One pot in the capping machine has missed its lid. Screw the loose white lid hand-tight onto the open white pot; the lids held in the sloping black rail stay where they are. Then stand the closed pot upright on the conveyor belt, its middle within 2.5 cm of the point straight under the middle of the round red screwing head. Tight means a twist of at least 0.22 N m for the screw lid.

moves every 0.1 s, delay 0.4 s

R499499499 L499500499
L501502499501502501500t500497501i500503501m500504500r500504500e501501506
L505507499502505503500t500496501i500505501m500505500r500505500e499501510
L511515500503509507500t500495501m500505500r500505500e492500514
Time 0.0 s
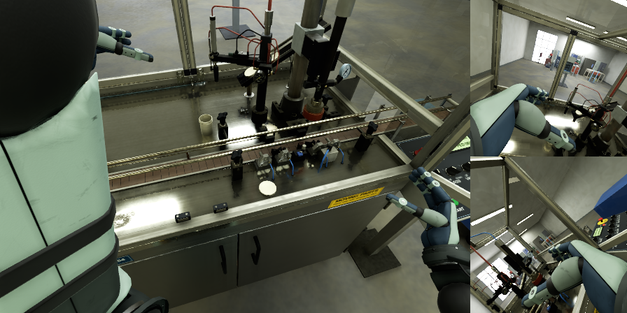C548 R582592315443483580582496557080t513490603i518589604m503590605r489590602e621575217 L454546358572540557561504421081t513510603i518411604m503411605r489410602e476504269

L518524500504515511500t500495500i500505500m500505500r500505500e483499519
L524531500505520513500t500494500i500505500m500505500r500505500e477500525
L527535500506522515500t500494501i500503501m500502500e472502526
L528536500507523516500t500479501i500512501m500507500e467503523
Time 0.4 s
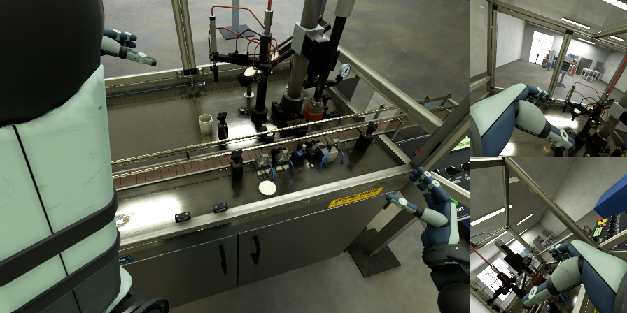C548 R582592315443483580582496557080t513490603i518589604m503590605r489590602e621575217 L457549358573543552554509416079t513507604i518416605m503415605r490415602e474504273

L529536500507524516500t500495500i500502500m500501500e471506524
L530536499507524516500t500485500i500508500m500505500e480510528
L531536499507523516500t500510499i500494499m500498500e485511527
L531535500507523516500e494513528
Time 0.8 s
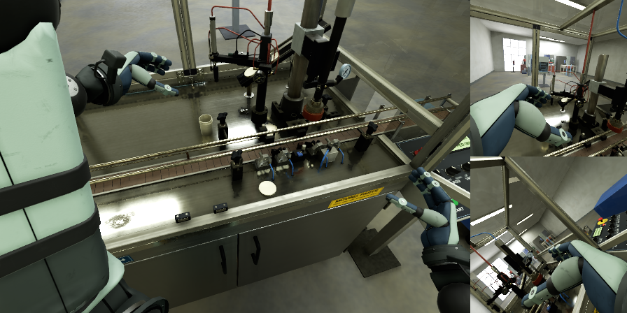C548 R582593315443483580582496557080t513490603i518589604m503590605r489590602e621575217 L470565358576557532521526406065t513498605i518421606m503419605r490419602e463505283

L531536499507524516500m500498500e504516529
L531537499507523516500e505515525
L531536499507523516500e511516523
L531535498507523516500
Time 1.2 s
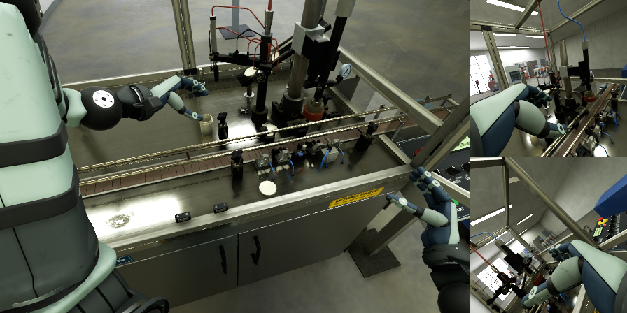C548 R582592315443483580582496557080t513490603i518589604m503590605r489590602e621575217 L483582357568572512479535409061t513495605i518423606m503421605r490419602e456509295

L532536498507523516500t500501500
L533536498507523516500
L532536498507523516500
L532537498507523516500
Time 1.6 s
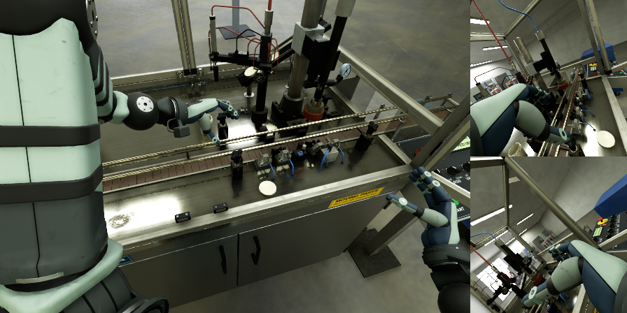C548 R582592315443483580582496557080t513490603i518589604m503590605r489590602e621575216 L497599357550587499440534428067t513500605i518420605m503421605r490419602e462517305

L532537498507523516500
L530535497506522515500
L527532497506520514500
L521525498505515511500
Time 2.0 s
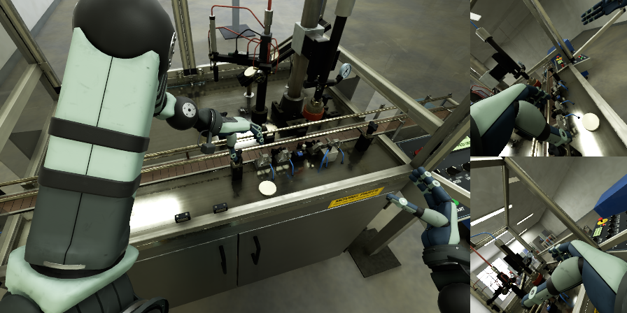C548 R581592314443483580582496557080t513490603i518589604m503590605r489590602e621575216 L511616356526597494412521458068t513501605i518420605m503421605r490419602e477526311

L514516498503510507500
L506508498502505504500
L501502499501502501500
hold
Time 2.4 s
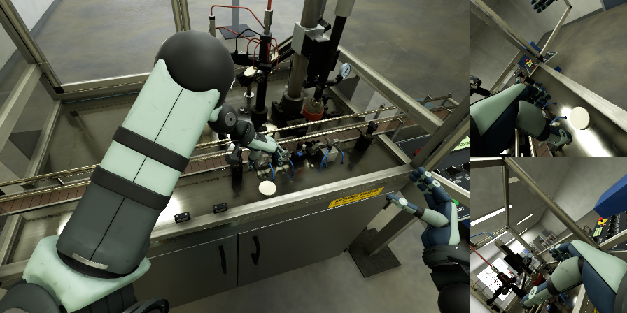C548 R581592314443483580582496557080t513490603i518589604m503590605r489590602e620575216 L522630356503600498401503488068t513501605i518420605m503421605r490419602e490537312

hold
hold
hold
L498499499
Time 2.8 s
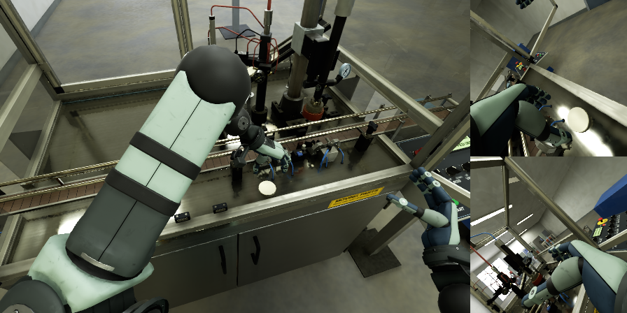C548 R581592314443483580582496557080t513490603i518589604m503590605r489590602e620575216 L524632356500600500400500493068t513501605i518420605m503420605r490419602e492538312

L497498499
hold
L498499499
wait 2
L499504499
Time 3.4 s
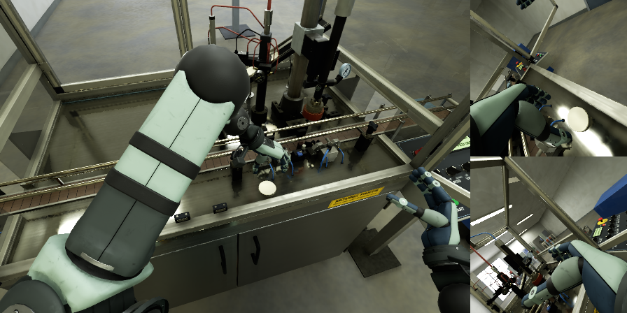C548 R581592314443483580582496557080t513490603i518589604m503590605r489590602e620575216 L524632356500600500400500493068t513501605i518420605m503421605r490419602e492538312

L499509498
L500516497
L500523497
L500527497
L500527497
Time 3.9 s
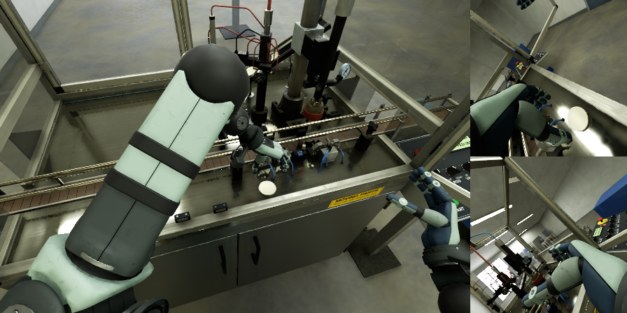C548 R581592314443483580582496557080t513490603i518589604m503590605r489590602e620575216 L523633356500600500400500493068t513501605i518420605m503421605r490419602e492539313

L499523498
L499518499
L499514499
L499511499
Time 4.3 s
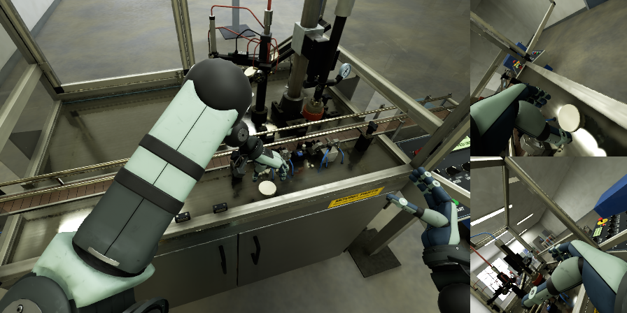C548 R581592314443483580582496557080t513490603i518589604m503590605r489590602e620575216 L524644354500600500400500493068t513501605i518420605m503421605r490419602e493547316

L499507499
L499503499
L498502499
hold
